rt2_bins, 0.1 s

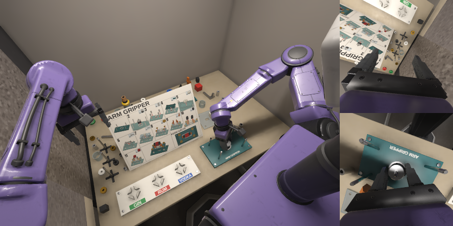R 281 -173 40, -32 -11 -94, -33 95 0, 49. L 516 303 335, 1 0 -100, -3 100 0, 94. Base. Camera 120 244 747, 54 -34 -77, -60 -80 -7

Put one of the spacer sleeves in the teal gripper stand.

0 131 126 141 128 126 124 108 140 132 115 128 125 137 109 128 128 128
